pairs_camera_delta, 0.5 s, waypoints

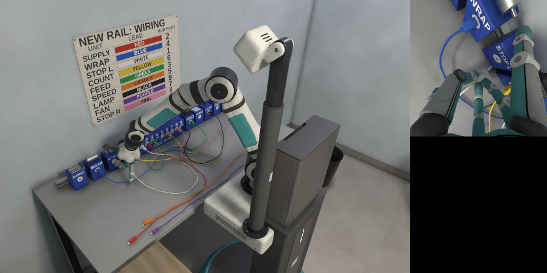R -371 128 1395, -40 60 69, 63 -37 68, 9, tips 0 -12 147, 99 -32 141, 7 11 147, -7 11 146, -89 -29 145. Base. Camera 969, 1 -82 -57

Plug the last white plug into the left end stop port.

position x=-5 y=-3 z=+7 rotation rx=+0.1 ry=+0.4 rz=+0.2 grip=-9 thumb thumb_x=+0 thumb_y=+4 thumb_z=-2 index index_x=+4 index_y=-1 index_z=-3 middle middle_x=-2 middle_y=-5 middle_z=-3 ring ring_x=+1 ring_y=-2 ring_z=-1 little little_x=-5 little_y=-2 little_z=-2 | base forward=+0 left=+0 turn_left=+0.0
